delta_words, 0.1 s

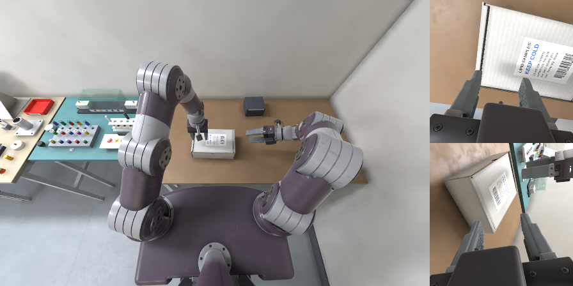R 180 694 431, -89 42 17, -41 -91 9, 57. L -80 707 438, 1 100 0, 100 -1 -1, 57. Base. Camera 850, 0 87 49, 100 0 0

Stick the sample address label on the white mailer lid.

R right 0 L left 54 up 18 near 11 tipleft 1 open 9 B500500500
